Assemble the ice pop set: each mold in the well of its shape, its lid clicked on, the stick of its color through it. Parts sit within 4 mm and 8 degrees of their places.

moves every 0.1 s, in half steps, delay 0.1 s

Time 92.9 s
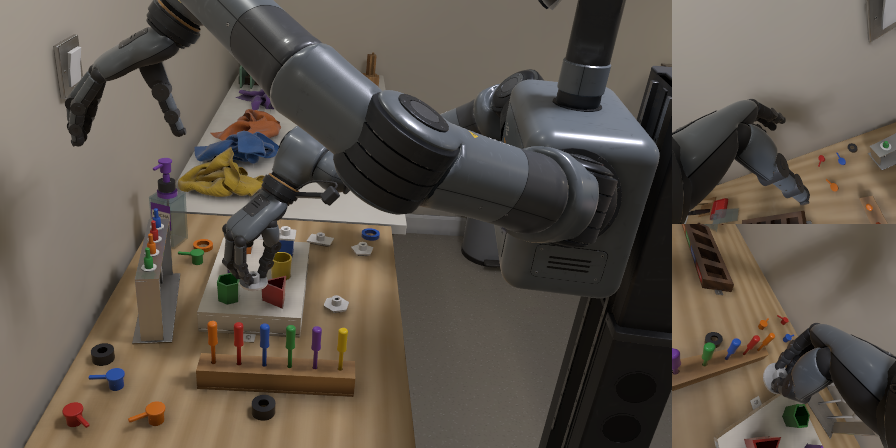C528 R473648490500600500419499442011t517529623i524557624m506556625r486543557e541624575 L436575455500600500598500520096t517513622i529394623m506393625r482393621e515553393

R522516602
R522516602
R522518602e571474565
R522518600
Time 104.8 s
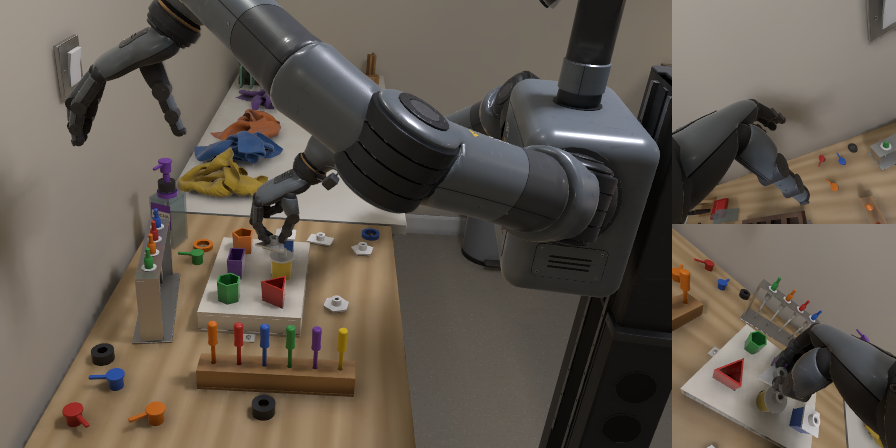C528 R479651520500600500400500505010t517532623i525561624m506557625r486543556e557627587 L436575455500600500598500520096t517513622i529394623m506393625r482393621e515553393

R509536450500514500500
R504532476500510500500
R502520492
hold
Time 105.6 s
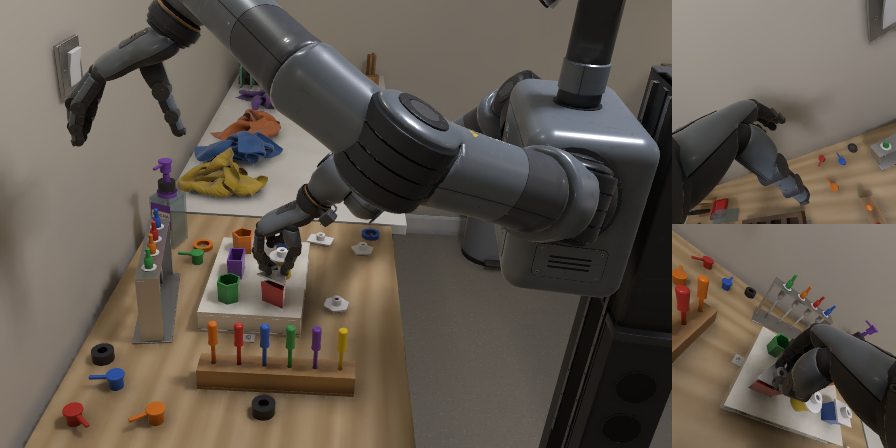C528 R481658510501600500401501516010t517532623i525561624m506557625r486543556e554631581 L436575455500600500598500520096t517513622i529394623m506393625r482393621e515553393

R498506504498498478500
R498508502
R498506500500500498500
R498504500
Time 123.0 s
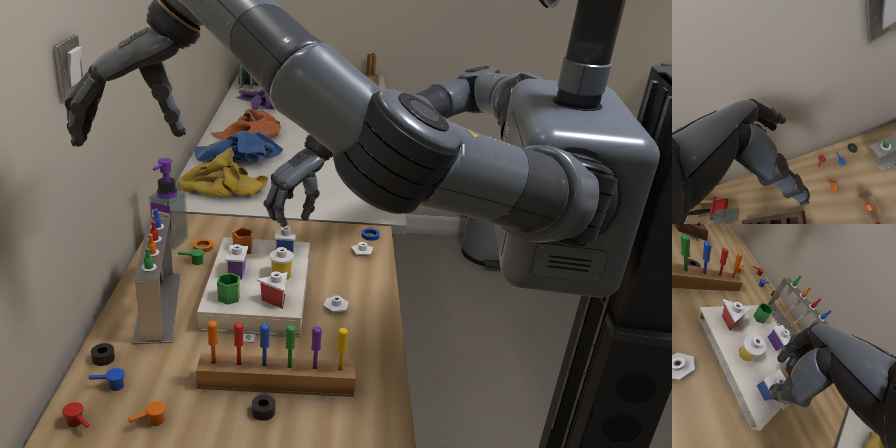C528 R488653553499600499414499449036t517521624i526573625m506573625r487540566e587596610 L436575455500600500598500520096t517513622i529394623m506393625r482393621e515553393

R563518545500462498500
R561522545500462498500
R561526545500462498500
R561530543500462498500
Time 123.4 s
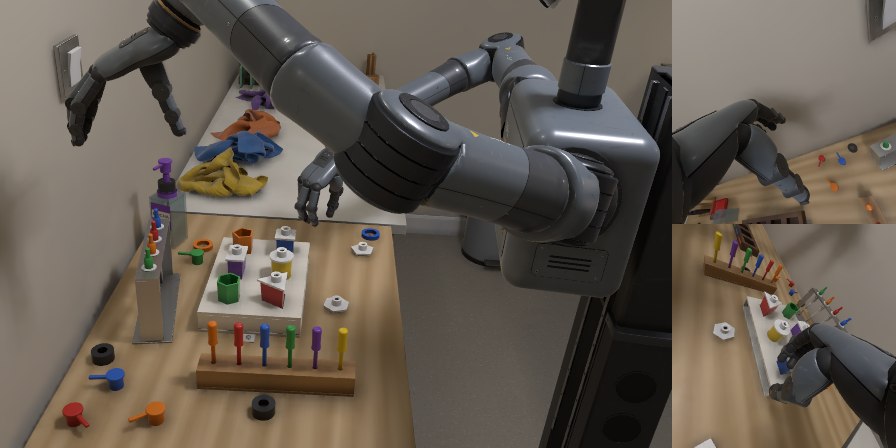C528 R501657563500600500431499427036t517521624i526573625m506573625r487540566e595579611 L436575455500600500598500520096t517513622i529394623m506393625r482393621e515553393

R559532541500462498500
R559534541500462498500
R559536541498462500500
R557540539498462500500e504504500
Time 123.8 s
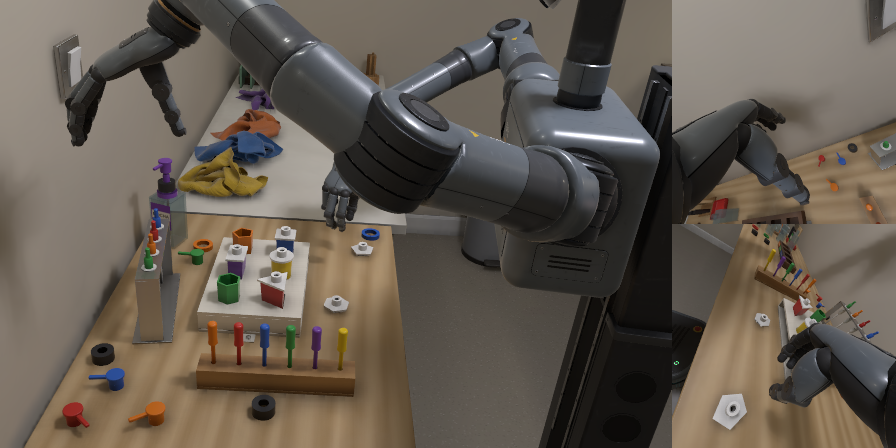C528 R516665573500600500458500409036t517521624i526573625m506573625r487540566e599572609 L436575455500600500598500520096t517513622i529394623m506393625r482393621e515553393

R551542533500464498500e504516502
R534538521502470498500e508540506
R516534512502480500500e504548506
R506522504500490500500
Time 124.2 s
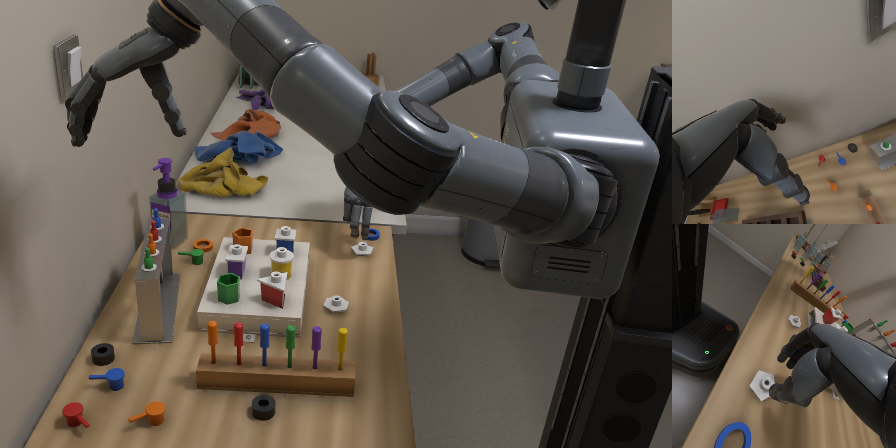C528 R525673579500600499480499402036t517521624i526573625m506573625r487540566e600579610 L436574455500600500598500520096t517513622i529394623m506393625r482393621e515553393

hold
hold
hold
R500506502502498500500t500506500i500495500m500495500
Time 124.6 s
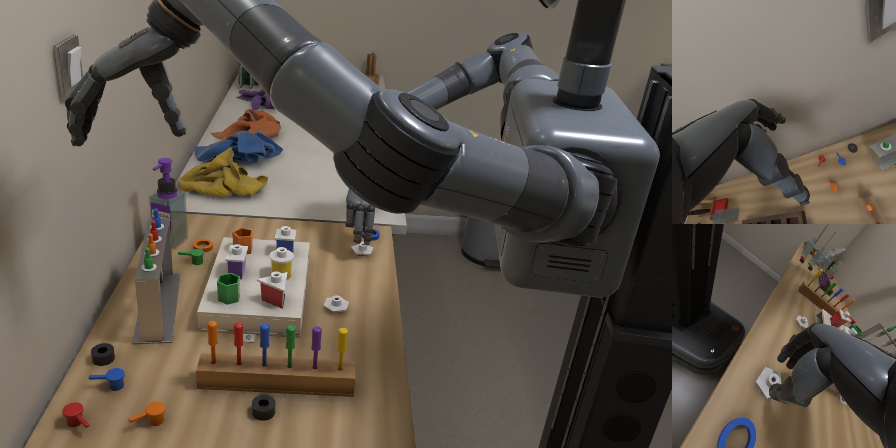C528 R525675579500600499483499401036t517521624i526573625m506573625r487540566e600580610 L436575455500600500598500520096t517513622i529394623m506393625r482393621e515553393

R500516502
R500524500t500506500i500495500m500495500
R498526500500500502500t500505500i500495500m500494500
R500522500t500505500i500495500m500495500
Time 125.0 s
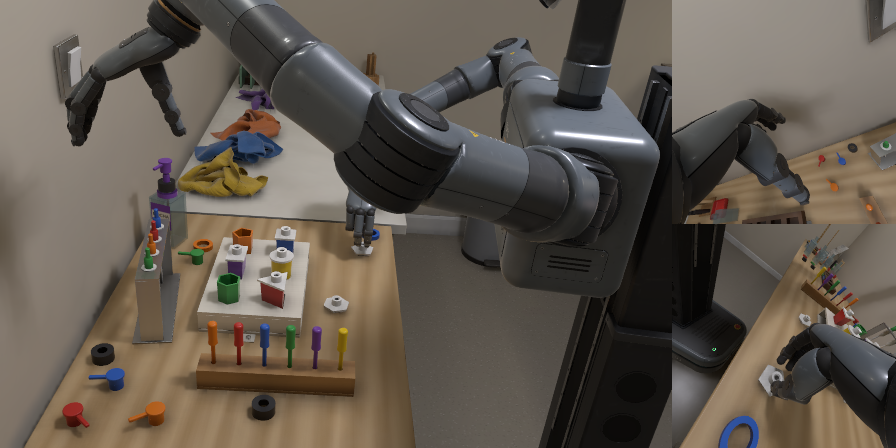C528 R525679579500600500484500401024t517527624i525568625m506568625r487540566e600585611 L436575455500600500598500520096t517513622i529394623m506393625r482393621e515553393

R500518500t500505500i500495500m500494500
Rt500505500i499495500m500494500
R500502500t500505500i499495500m500494500
Rt500504499i500498500m500498499
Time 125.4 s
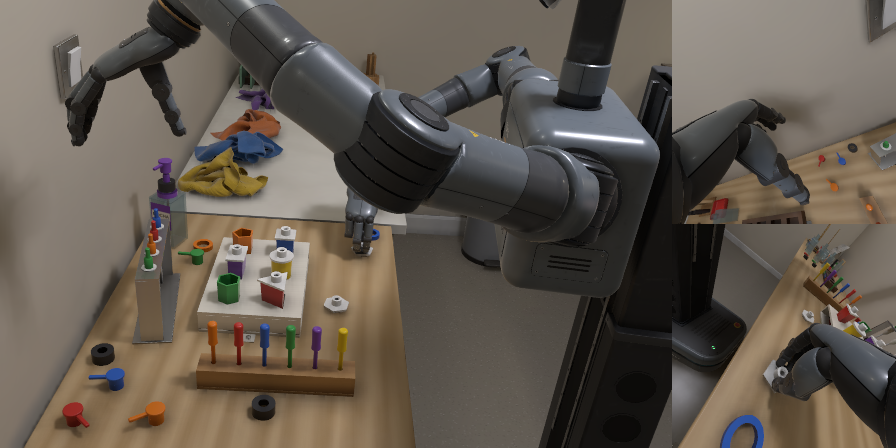C528 R525682579499600500484500401015t517531624i525563625m506562625r487540566e600587611 L437575455500600500598500520096t517513622i529394623m506393625r482393621e515553393

Rt501513496i500495498m500495497r500500498
Rt502520492i499492496m500492495r500500497
Rt503521492i499490496m500490495
Rt502521492i499489496m500489495r500500497
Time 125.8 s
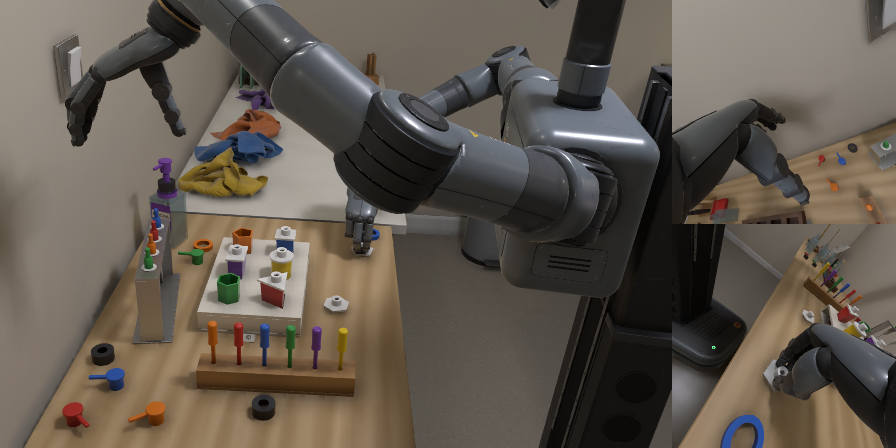C528 R525682579499600500484500401011t517534623i525562624m506561624r487540564e600587611 L436575455500600500598500520096t517513622i529394623m506393625r482393621e515553393

Rt502520493r500500497
hold
Rr500500497
R500496500
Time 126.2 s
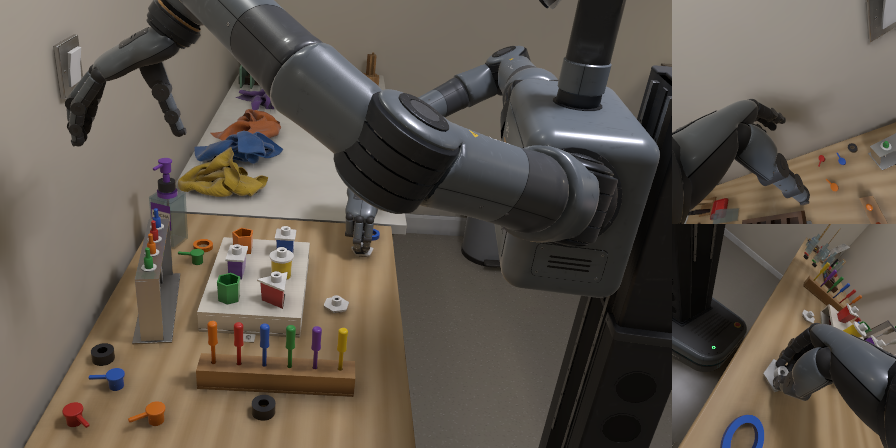C528 R525682579499600500484500401011t517534623i525562624m506561624r487540561e600587611 L436575455500600500598500520096t517513622i529394623m506393625r482393621e515553393

R500480500
R496460498500498500500r500501498
R474446488500494500500
R448438481500490500500
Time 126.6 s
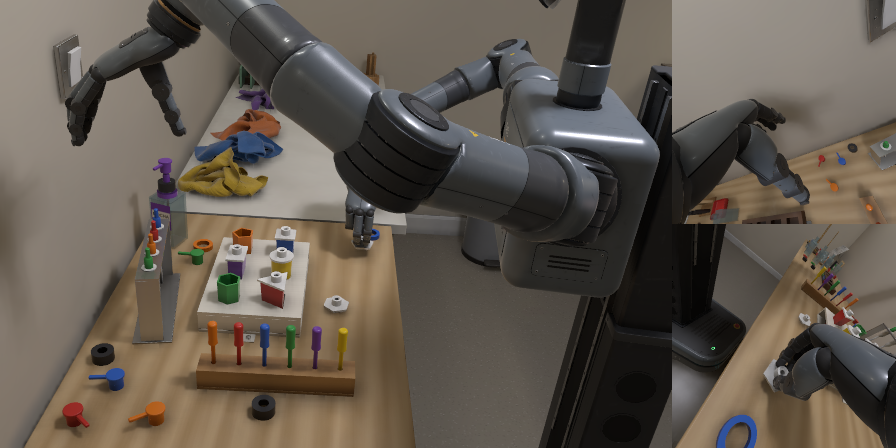C528 R523675578499600500486500401011t517534623i525562624m506561624r487541558e599583611 L437575455500600500598500520096t517513622i529394623m506393625r482393621e515553393

R428438475500490498500r500501499
R417442472500490500500
R415444472500488500500
R415444472500488500500
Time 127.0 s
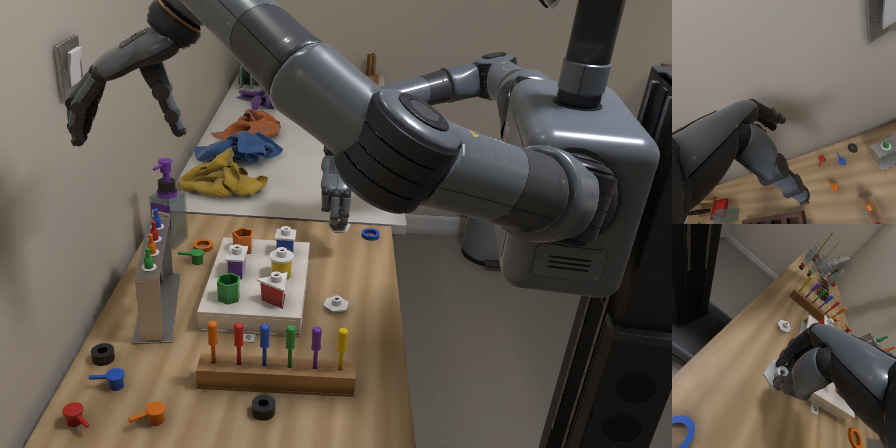C528 R506662573500600500494500400011t517534623i525562624m506561624r487542557e589594611 L436575455500600500598500520096t517513622i529394623m506393625r482393621e515553393

R415444470500490500500e418532488
R415448468500490500500
R409462468500490502500
R403480466500488502500
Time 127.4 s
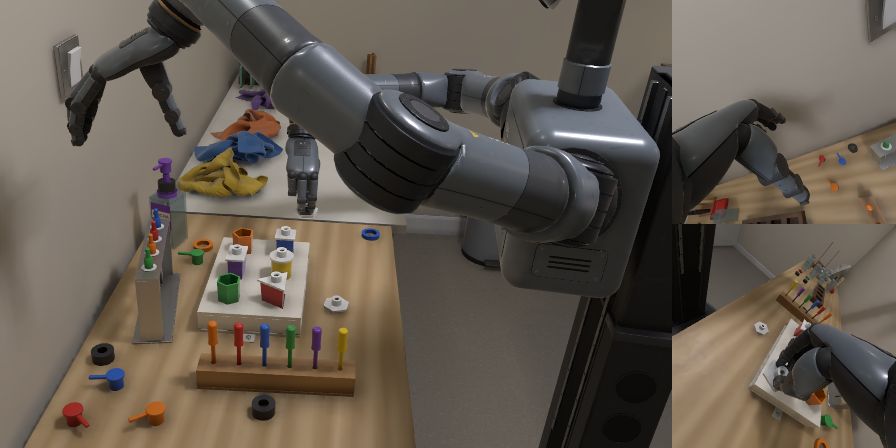C528 R490652567500600500502500400011t517534623i525562624m506561624r487542557e575599608 L437575455500600500598500520096t517513622i529394623m506393625r482393621e515553393

R401496466500488500500
R405508466500490500500
R415520470502492502500
R428528475502492502500
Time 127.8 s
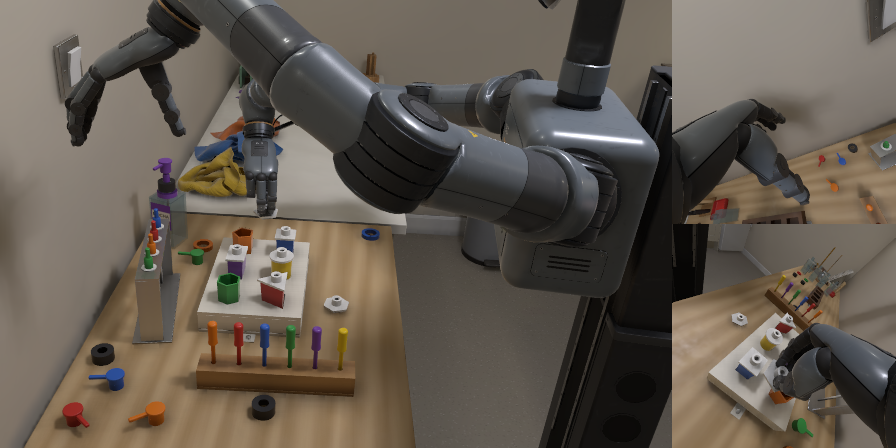C528 R469652559501600500510499400011t516534623i525562624m506561624r487542557e552605597 L436575455500600500598500520096t517513622i529394623m506393625r482393621e515553393

R454530485500494502500
R476528494500496502500
R492518500
hold
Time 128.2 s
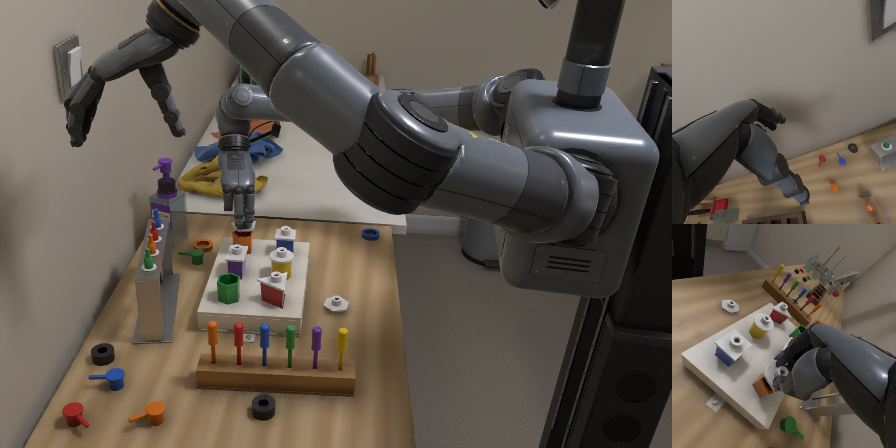C528 R460658556500600500514500401011t516534623i525562624m506561624r487542557e540607587 L436575455500600500598500520096t517513622i529394623m506393625r482393621e515553393

hold
hold
R498502500514502496500
R496506500526504492500
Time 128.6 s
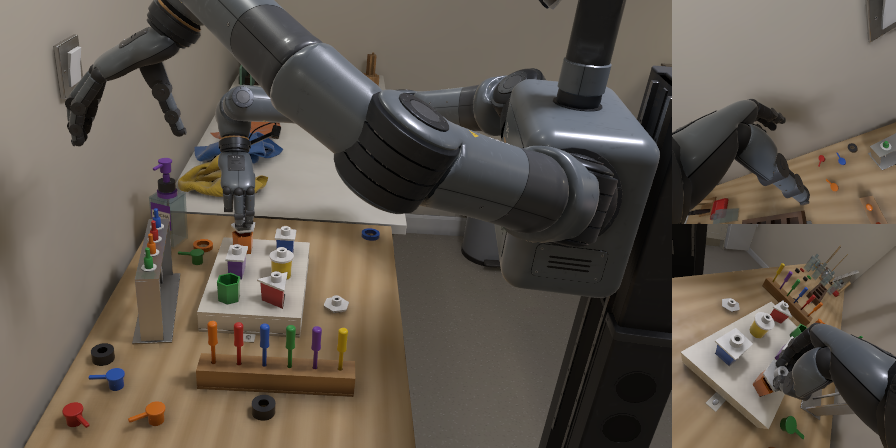C528 R460658556500600501514501401011t516534623i525562624m506561624r487542557e540607587 L436575455500600500598500520096t517513622i529394623m506393625r482393621e515553393

R496508498520502494500
R498508498
R500506498502500500500
R500504498
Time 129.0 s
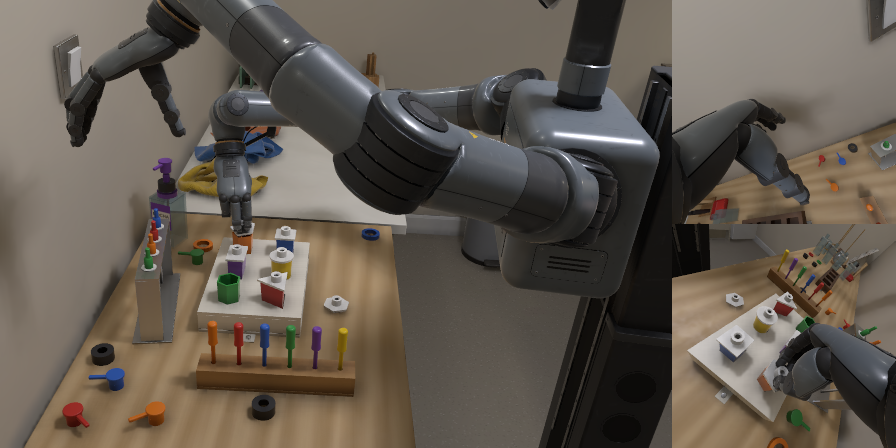C528 R459660556504599513513512402011t516534623i525562624m506561624r487542557e538606585 L436575455500600500598500520096t517513622i529394623m506393625r482393621e515553393

R498502494
R498500492498500500500
R500502496492500502500
R502504504486500504500
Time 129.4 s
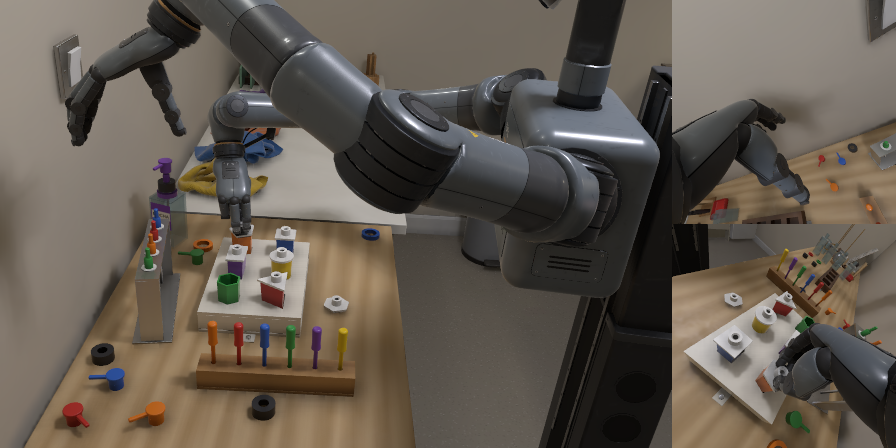C528 R459660555504599512513511401011t516534623i525562624m506561624r487542557e537606584 L436575455500600500598500520096t517513622i529394623m506393625r482393621e515553393

R502506510482500506500
R502506510484500506500
R502508508490500504500
R502508504
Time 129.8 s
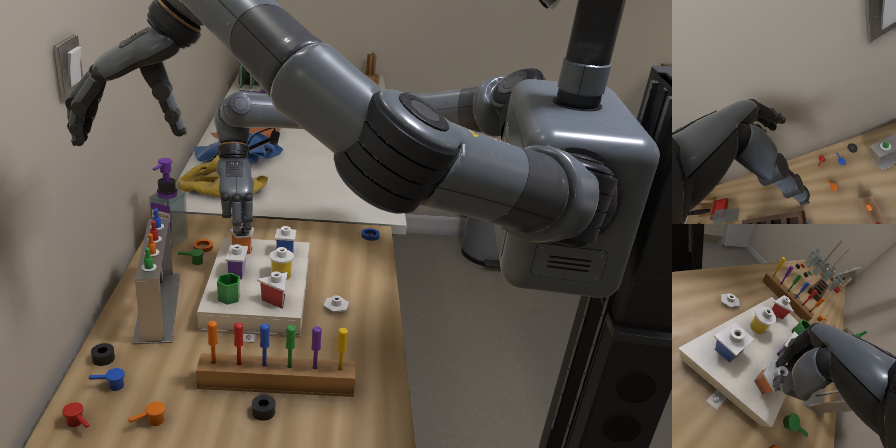C528 R459661556500600501513501401011t516534623i525562624m506561624r487542557e540608586 L437575455500600500598500520096t517513622i529394623m506393625r482393621e515553393

R502508502e502496504
hold
hold
hold
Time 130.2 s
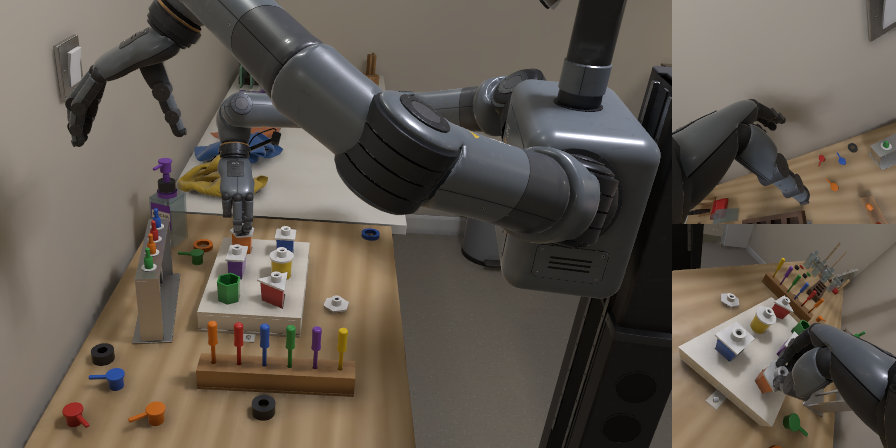C528 R459661557499600500513500401011t516534623i525561624m506561624r487542557e540608586 L437575455500600500598500520096t517513622i529394623m506393625r482393621e515553393

R502516502
R502526502
R502534502
R502540502
R502544502
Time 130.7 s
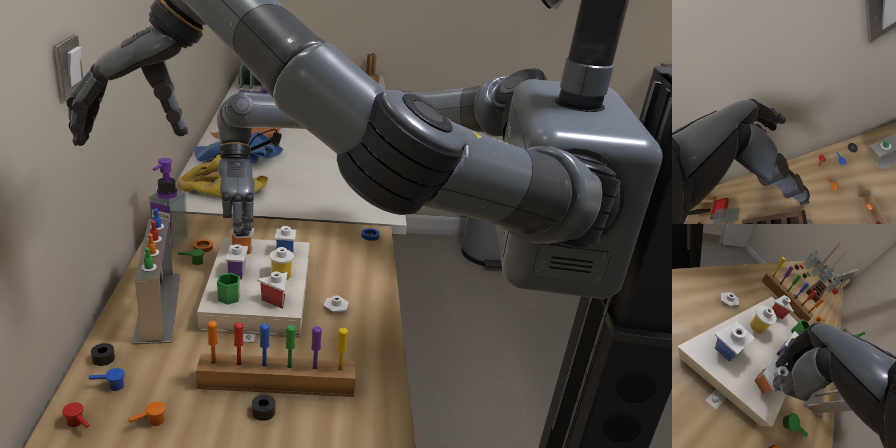C528 R459662556498600500512500401011t516534623i525561624m506560624r487542557e540608586 L437574455500600500598500520096t517513622i529394623m506393625r482393621e515553393

R502548504
R502548504
R502546504
R502534504
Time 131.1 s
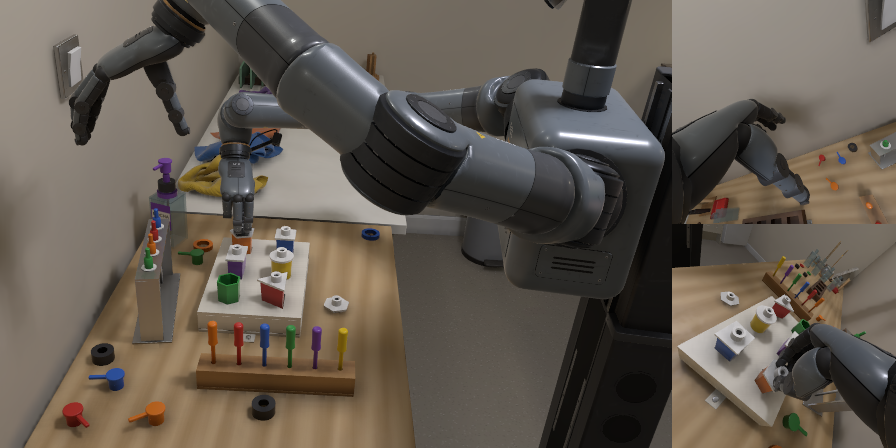C528 R459662556498600500512501401011t516534623i525561624m506560624r487542557e540608586 L438574454499600500598501520096t517513622i529394623m506393625r482393621e515553393

R502520504
R502508504
R502498502498502498500
R504496502
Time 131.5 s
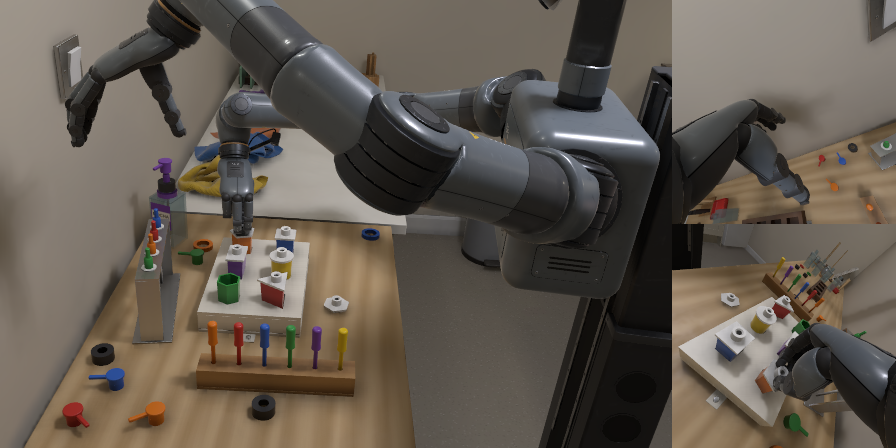C528 R459662557500600500512500401011t516534623i525561624m506560624r487542557e540608587 L436575455500600500598500520096t517513622i529394623m506393625r482393621e515553393

R502496500500500500500t502518494i499491497m500491496r500501499
Rt502515495i499492498m500493497
hold
hold
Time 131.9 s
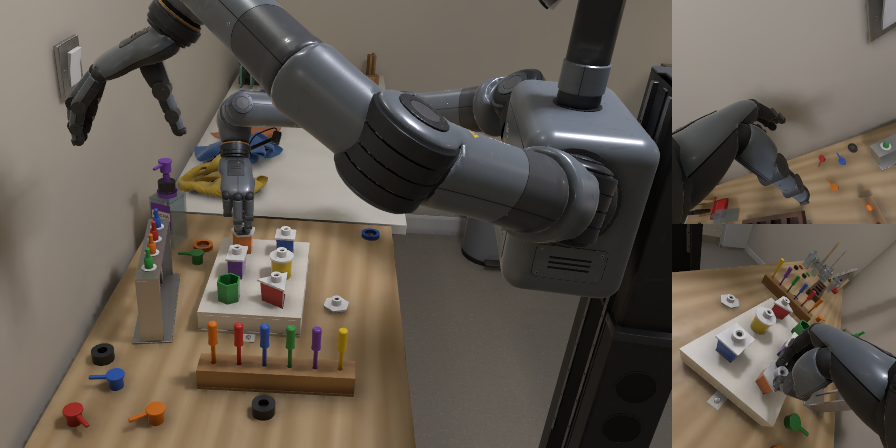C528 R460661557500600500512500401011t516534623i525562625m506560624r486543556e541608587 L437575455500600500598500520096t517513622i529394623m506393625r482393621e515553393

Rt501511497i499494498m500495498
Rt500504499i500498499m500498499
Rt500499500i500501500m500501500
Rt500499500m500501500
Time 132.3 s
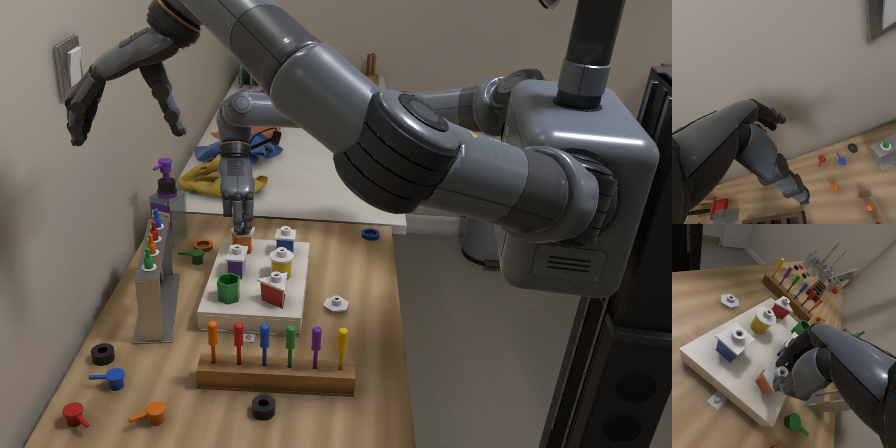C528 R460661557500600500512500401013t516532624i525563625m506562625r486543556e541608587 L436575455500600500598500520096t517513622i529394623m506393625r482393621e515553393

Rt500499500i500502500m500502500
Rt500498500i500503500m500502500
Rt500494500i501506500m500506500r500499502
Rt501490500i501510500m500510500r500498506
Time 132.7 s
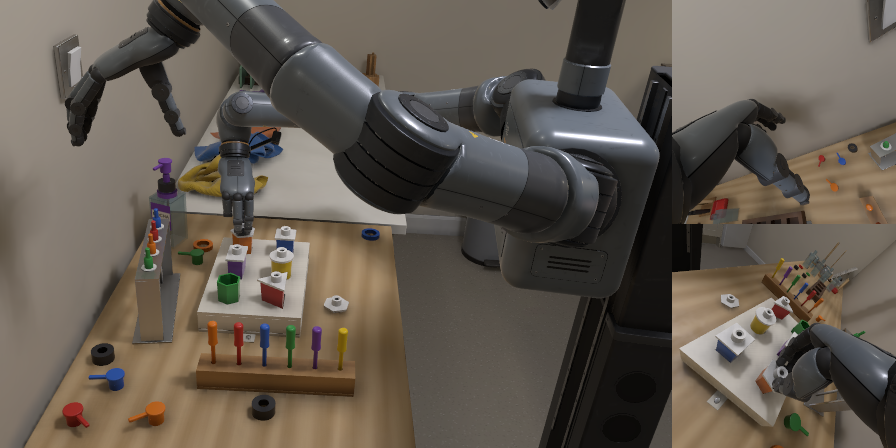C528 R460661557500600500512500401018t516530624i525565625m506564625r486543556e541608587 L436575455500600500598500520096t517513622i529394623m506393625r482393621e515553393

Ri501507500r500497506
Rr500498506
Rr500499505
hold
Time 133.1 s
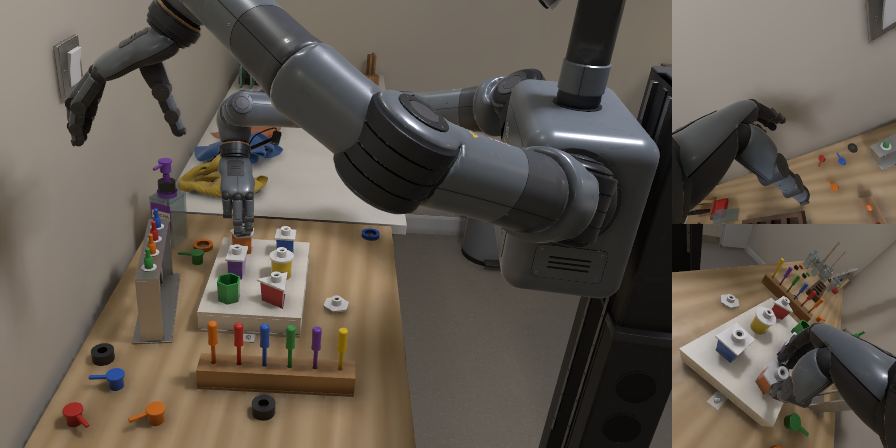C528 R460661557500600500512500401035t517521624i526573625m506573625r487540564e541608587 L436575455500600500598500520096t517513622i529394623m506393625r482393621e515553393

R500498500
R500480500500498500500r500500501
R506460496500496500500
R530458481500490500500
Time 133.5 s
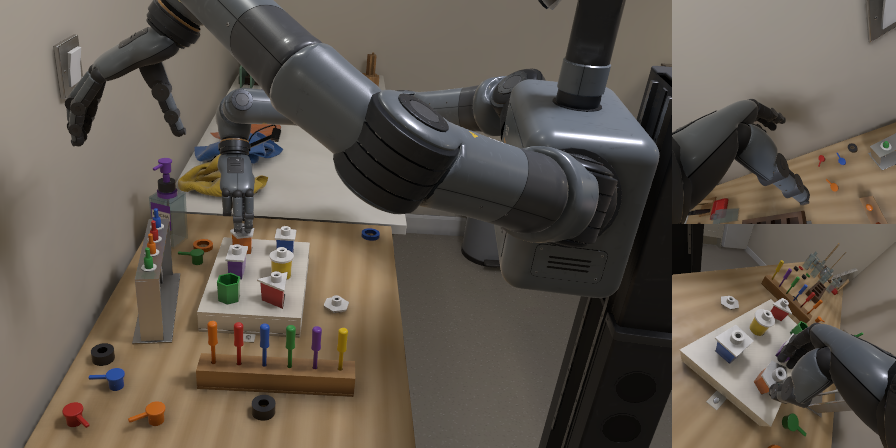C528 R460658557500600500513500401036t517521624i526573625m506573625r487540566e540608587 L436575455500600500598500520096t517513622i529394623m506393625r482393621e515553393

R555470465500486500500
R577484451500482500500e543502535
R587494442500478500500e545502533
R591500438498478498500
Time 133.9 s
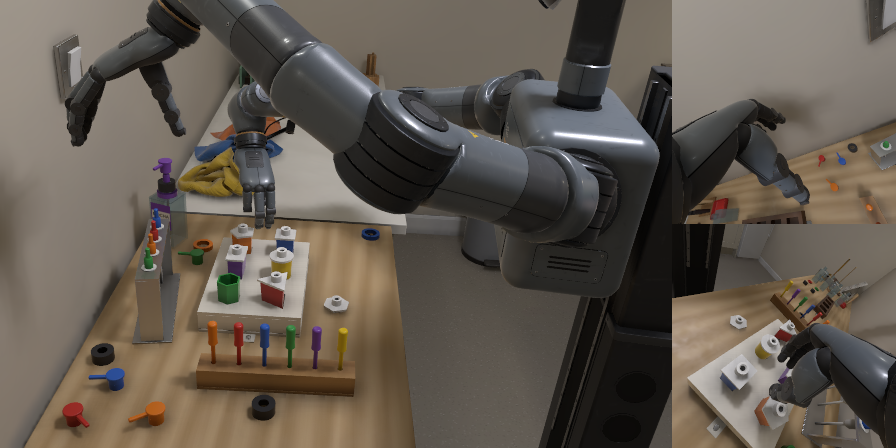C528 R472653548499600500524501403036t517521624i526573625m506573625r487540566e547607593 L436575455500600500598500520096t517513622i529394623m506393625r482393621e515553393

R591506438498478498500
R587522440498478498500
R583538444498478498500
R579552447498478498500
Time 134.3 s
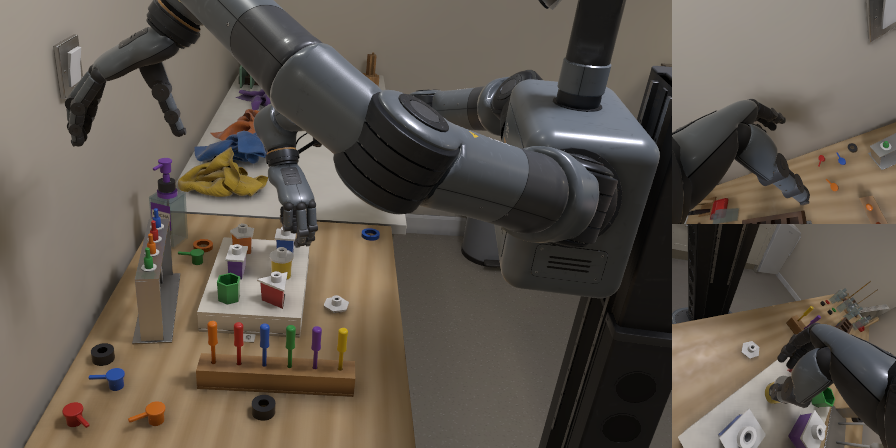C528 R494657534500600500542500409036t517521624i526573625m506573625r487540566e557610598 L436575455500600500598500520096t517513622i529394623m506393625r482393621e515553393

R573560451500478500500
R565562457500480500500
R555558465498484500500
R534548477498488500500
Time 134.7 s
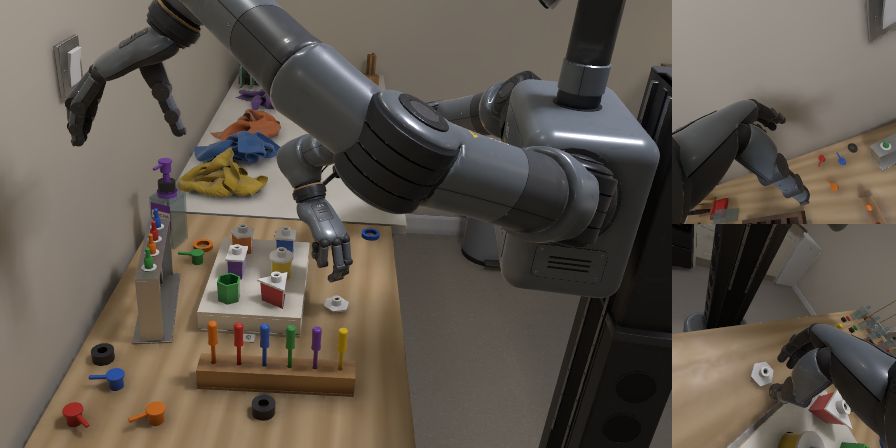C528 R508670525499600499555500416036t517521624i526573625m506573625r487540566e561616597 L436575455500600500598500520096t517513622i529394623m506393625r482393621e515553393

R516538490500490498500
R504522496
hold
hold
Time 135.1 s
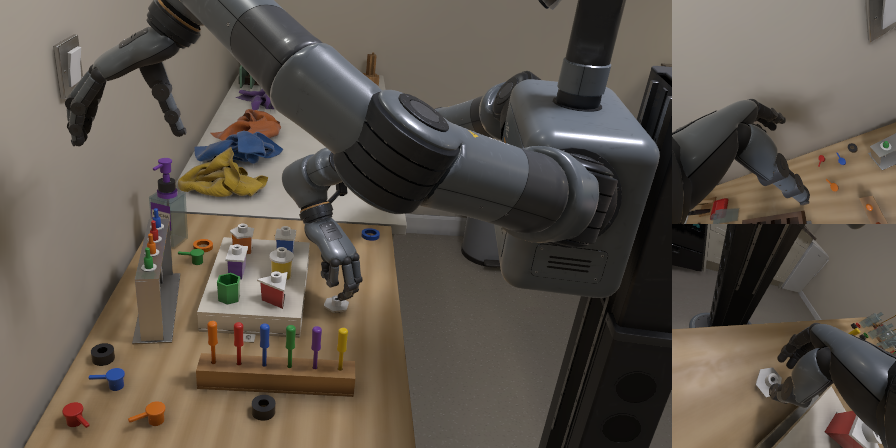C528 R510675523500600499558499419036t517521624i526573625m506573625r487540566e561619596 L436575455500600500598500520096t517513622i529394623m506393625r482393621e515553393

hold
R502508502500500502500t500503500i500497500m500497500
R502516502t500505500i500495500m500495500
R500524502t500505500i500495500m500495500
R500526502t500504500i500495500m500495500
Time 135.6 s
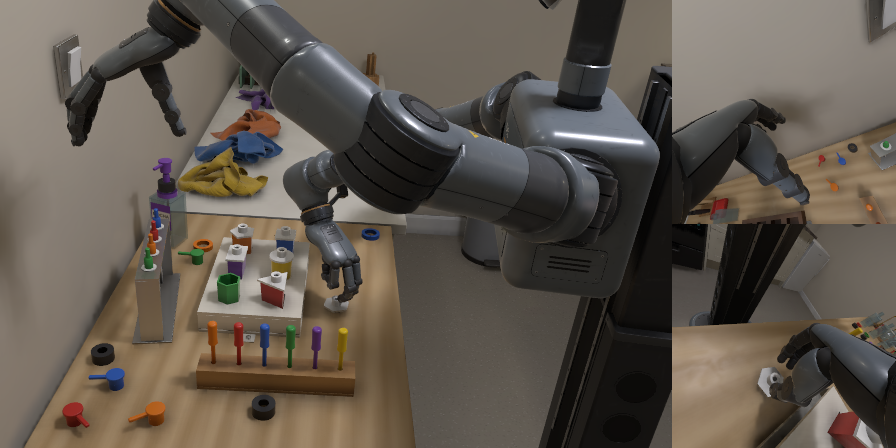C528 R510677523500600499558500419031t517523624i526571625m506571625r487540566e562619596 L436575455500600500598500520096t517513622i529394623m506393625r482393621e515553393

R500524500t500504500i500495500m500495500
R500516500t500504500i499495500m500495500
R500508500t500504500i499495500m500494500
Rt500504500i499494500m500494500
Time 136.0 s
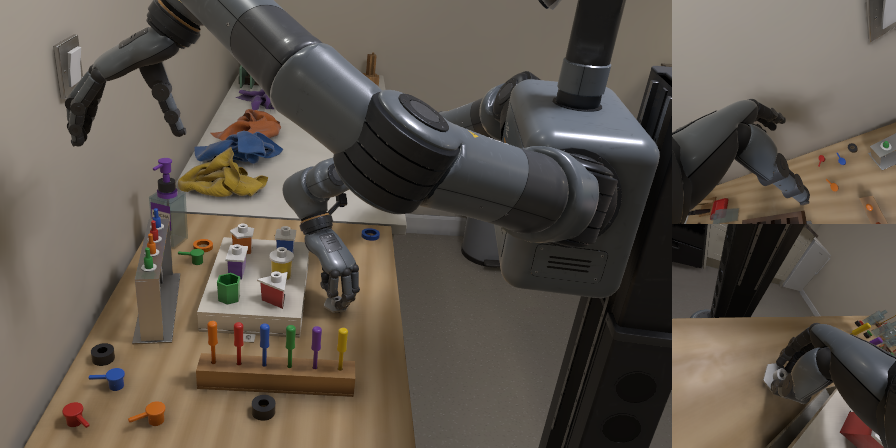C528 R510682524500600499558500419018t517529624i525564625m506564625r487540566e562621595 L436575455500600500598500520096t517513622i529394623m506393625r482393621e515553393

Rt500504500i499494500m500494500
Rt499500500i499494500m500500499
Rt500505498i500498499m500497498
R500502500t501514496i500495498m500494497r500501498
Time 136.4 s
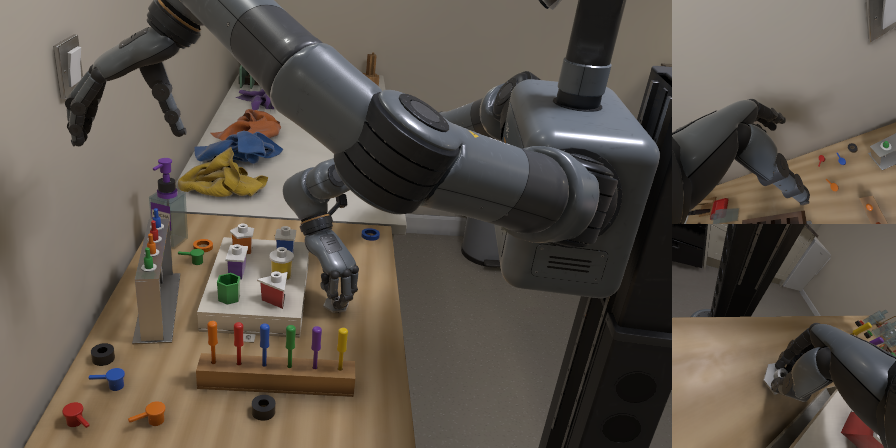C528 R510682523499600499558500419014t517529624i524558625m506561625r487540566e562621595 L437575455500600500598500520096t517513622i529394623m506393625r482393621e515553393

Rt502518495i500494497m500492497r500500497
Rt502516495r500500497
Rm500492497r500500497
Rr500500497
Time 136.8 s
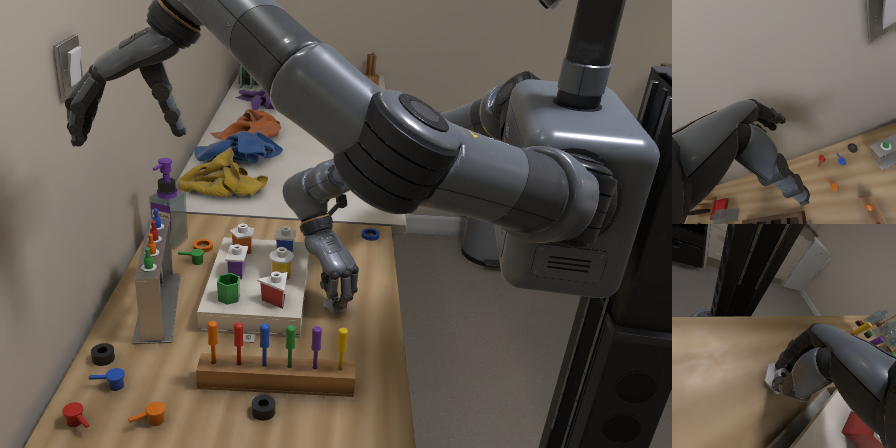C528 R510682523499600499558500419011t517532623i525558625m506560625r487540563e562621595 L436575455500600500598500520096t517513622i529394623m506393625r482393621e515553393

R500496500t501514496r500500497
R500480500500504500500r500500497e500486508
R496458498500510502500
R480434494500520502500r500501498
